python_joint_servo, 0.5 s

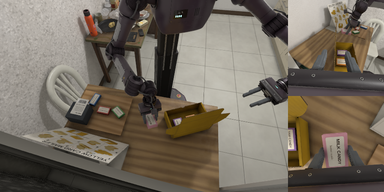R joints 2 30 -10 104 -71 -66 81, 451 -243 123, 30 -4 -95, 12 -99 8, 54. L joints 39 47 -31 70 -83 32 9, 526 195 301, 5 -93 -37, -100 -5 -1, 44. Torso joints 908. Base. Camera 804 -309 906, -55 6 -83, 18 98 -5
right.servo_j([0.029, 0.518, -0.177, 1.818, -1.243, -1.153, 1.414])
right.gripper.move(0.054)
left.servo_j([0.683, 0.819, -0.533, 1.222, -1.457, 0.553, 0.152])
left.gripper.move(0.044)
torso.move(0.908)
base.move(0.000, 0.000, 0.000)

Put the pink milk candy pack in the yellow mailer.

right.servo_j([0.183, 0.202, -0.381, 1.664, -1.176, -1.444, 1.516])
right.gripper.move(0.045)
left.servo_j([0.683, 0.819, -0.533, 1.223, -1.457, 0.554, 0.152])
